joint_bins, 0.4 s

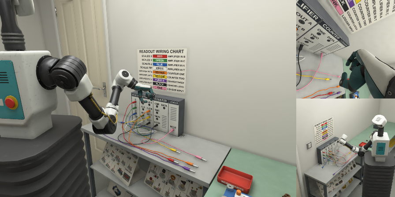R joints 27 7 100 -46 -103 25, 450 -409 271, -21 -38 -90, 57 -79 20, 11, tips 17 28 106, 17 65 107, 7 43 74, -10 41 66, -22 39 59. Torso joints 421. Base. Camera -579 -569 595, 95 16 -28, 16 -99 -2

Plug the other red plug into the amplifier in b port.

128 128 128 128 128 128 31 128 128 128 128 128 128 128 128 128 128 128 128 128 128 128 128 101 88 130
